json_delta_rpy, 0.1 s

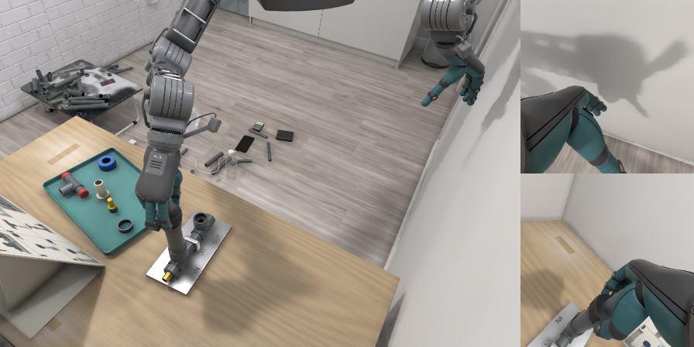R 609 -522 196, 0 0 -100, 85 -53 0, 39, tips 15 18 124, 24 72 125, 6 73 125, -10 41 58. L 557 128 317, -3 -6 -100, -8 -100 6, 96, tips 15 12 123, 21 -106 124, 4 -106 125, -13 -107 122. Base. Camera 1078 -514 766, -66 25 -71, 31 95 5

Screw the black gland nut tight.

{"right": {"position": {"x": -0.4, "y": -0.7, "z": -0.2}, "rotation": {"roll": 0.1, "pitch": 0.0, "yaw": -12.0}, "grip": 0.26}}
